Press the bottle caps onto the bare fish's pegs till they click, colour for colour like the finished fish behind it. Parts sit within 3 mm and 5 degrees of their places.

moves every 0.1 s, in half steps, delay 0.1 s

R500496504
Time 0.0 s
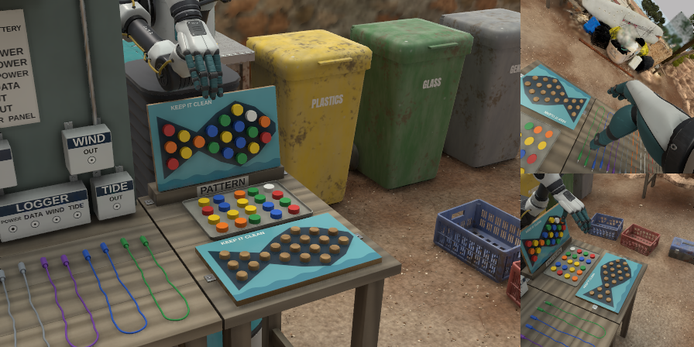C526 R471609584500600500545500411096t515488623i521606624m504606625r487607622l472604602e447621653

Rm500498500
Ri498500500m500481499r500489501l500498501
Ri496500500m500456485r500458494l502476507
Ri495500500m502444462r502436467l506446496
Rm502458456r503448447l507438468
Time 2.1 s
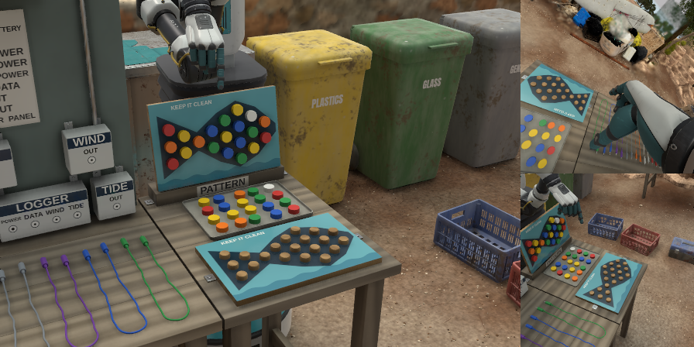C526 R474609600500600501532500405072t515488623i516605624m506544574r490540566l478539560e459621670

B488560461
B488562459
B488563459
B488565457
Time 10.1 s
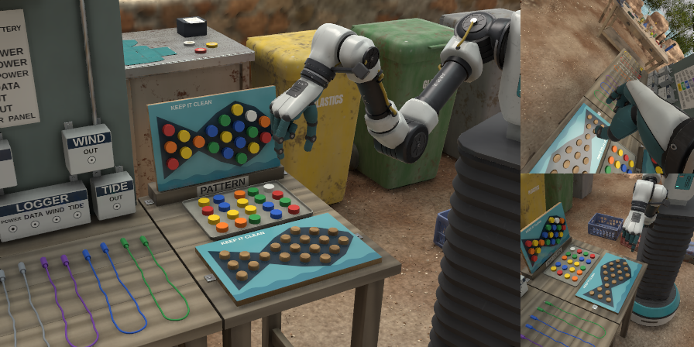C526 R516631545500600500417500444035t515512624i515581625m506544574r490540566l478539560e581640584

R449570580500518500500t500503500r500500501
R450570582501518502500t500503500i500496500r500500501
R450570582501520502500t500513498i501486498m500500498r500500497l500500498
R452568581500518500500t500503500i500497500m499500500r500500499l500500499
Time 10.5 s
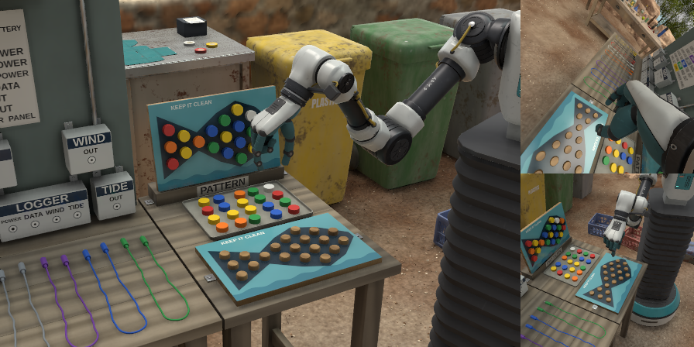C526 R505646562500600500411500455027t515517624i515574625m507544574r490540566l479539560e576649604

R450570582500518500500t500498500i500505500l500500501
R450570582498518501500r500500501l500500501
R451570579501518502500r500500501
R451570579501518502500
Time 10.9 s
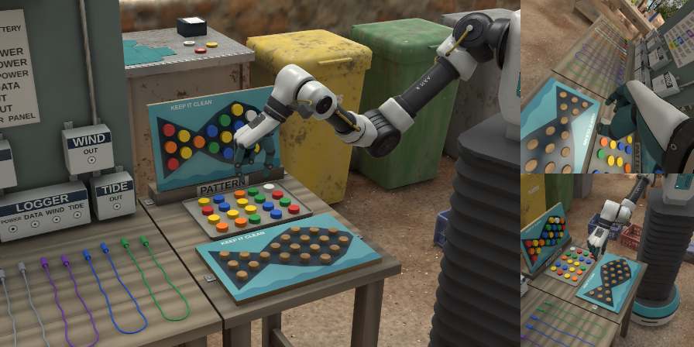C526 R495661578501600500406500467027t515518624i516575625m506544574r490540566l479539560e574653623

R450570582501518502500
R450570582498518501500
R450568582498518501500
R450570582501518502500
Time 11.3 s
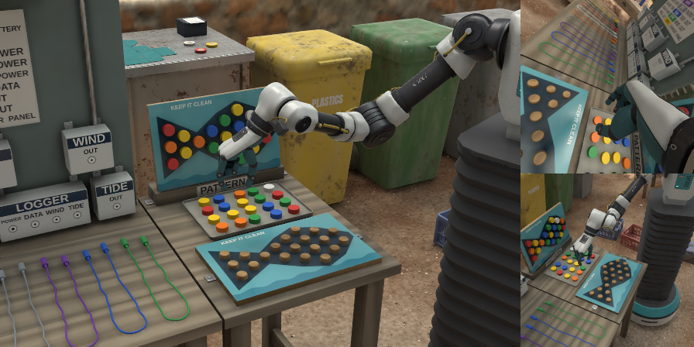C526 R485676594500600500402500478028t515517624i516576625m506544574r490540566l479539560e574653638

R451568579501518502500
R451570579501520502500
R453566578501520502500
R453560575501518502500
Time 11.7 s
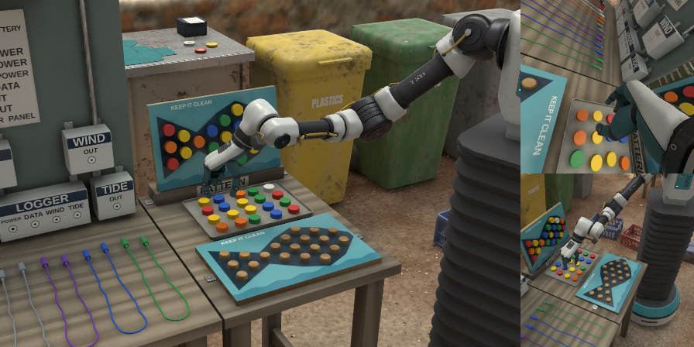C526 R474691611500600500400500492028t515517624i516576625m506544574r490540566l479539560e573651644

R458550568501516502500
R470540553501516502500
R483530532501514502500
R494516513
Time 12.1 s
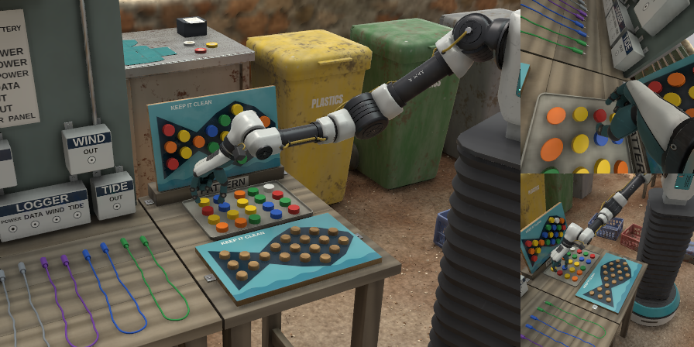C526 R466701623500600500400500503028t515517624i516576625m506544574r490540566l479539560e570648641

hold
hold
hold
hold
hold
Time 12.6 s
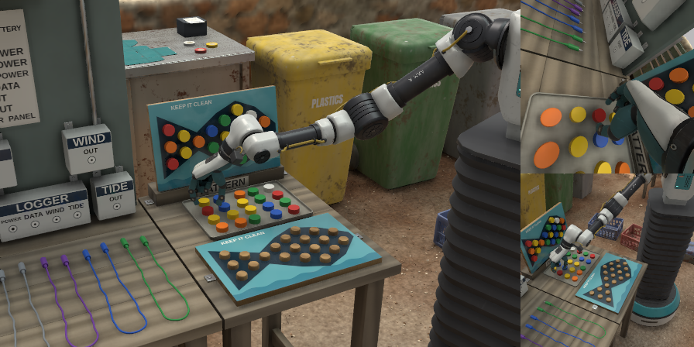C526 R466703624500600501400500505028t515517624i516576625m506544574r490540566l479539560e570648639

R504492500
R504490500
hold
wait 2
R501512502t500505500i500496500
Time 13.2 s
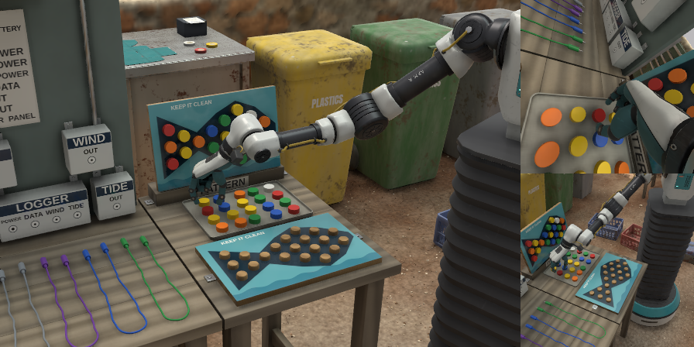C526 R466702624500600500400500505028t515517624i516576625m506544574r490540566l479539560e570648640

R500526504498502501500
R502530503t500505500i500496500
R503520501t500504500i500496500
R504508500t500504500
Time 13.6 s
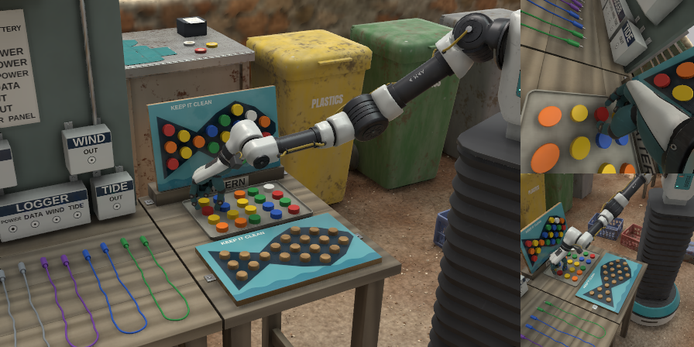C526 R465707625500600500400500506021t515522624i516572625m506544574r490540566l479539560e569648638

R504500500t500504500i500496500
Rt500504500i499496500
R503490501t500504500i499496500
R503476498t500503499i500497499
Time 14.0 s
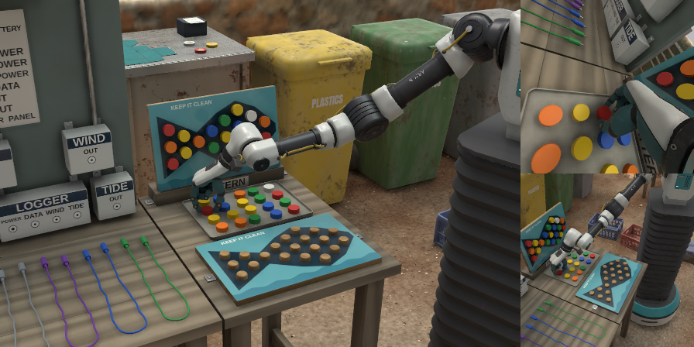C526 R465708625499600500400499506016t515526624i515569625m506544574r490540566l479539560e569648637

R506460494500498500500t500510497i501490497m500500498r500500498l500500498
R511456476500490500500t501517495i503483495m500500497r500500497l501500497
R516460454500482500500t501519495i502482495
R520466428500478500500i502482495m500500497r500500497l501501497
